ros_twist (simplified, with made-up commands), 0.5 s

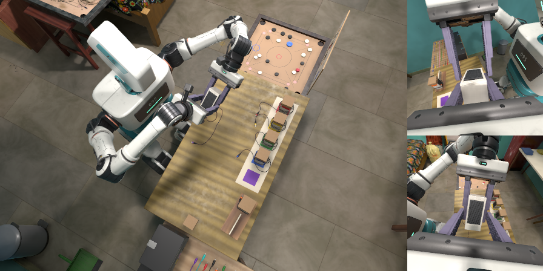R 381 113 438, 0 66 -75, 100 0 0, 67. L 381 118 407, 0 -75 -66, -100 0 0, 49. Base. Camera 719 -214 1416, -26 20 -95, 77 64 -7

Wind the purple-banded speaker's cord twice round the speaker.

right_twist: {linear: {x: 0.000, y: 0.001, z: 0.000}, angular: {x: 0.00, y: 0.00, z: 0.00}}
right_gripper: {position: 0.038}
left_twist: {linear: {x: 0.000, y: 0.000, z: 0.000}, angular: {x: 0.00, y: 0.00, z: 0.00}}
left_gripper: {position: 0.038}
cmd_vel: {linear: {x: 0.000, y: 0.000}, angular: {z: 0.000}}
